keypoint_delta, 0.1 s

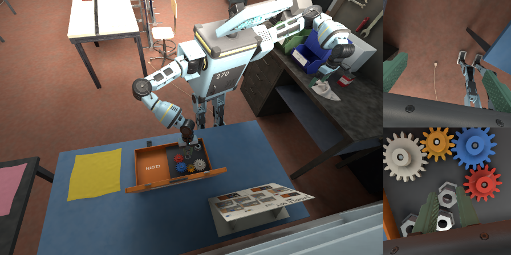R 28 962 490, 5 96 -26, -97 -1 -23, 26. L 808 663 840, 0 100 0, -88 0 -48, 110. Base. Camera 1041, 4 81 58, 100 -5 0

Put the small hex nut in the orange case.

R501504500486500498513500504 L500500500 B500500500
